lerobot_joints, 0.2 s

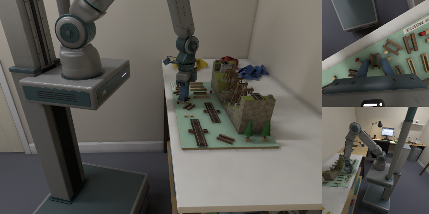R joints -10 40 11 124 -24 17 49, 443 133 23, 0 0 -100, 15 99 0, 40. Torso joints 555. Base. Camera 548 -745 440, -21 86 -47, 97 23 0
{"j1.pos": -9.6, "j2.pos": 40.5, "j3.pos": 11.0, "j4.pos": 124.2, "j5.pos": -23.8, "j6.pos": 17.2, "j7.pos": 49.2, "grip.pos": 36, "t1.pos": 554.8, "forward.pos": 0.0, "left.pos": 0.0, "turn_left.pos": 0.0}

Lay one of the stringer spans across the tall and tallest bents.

{"j1.pos": -9.6, "j2.pos": 40.5, "j3.pos": 11.0, "j4.pos": 124.2, "j5.pos": -23.8, "j6.pos": 17.2, "j7.pos": 49.2, "grip.pos": 19, "t1.pos": 554.8, "forward.pos": 0.0, "left.pos": 0.0, "turn_left.pos": 0.0}
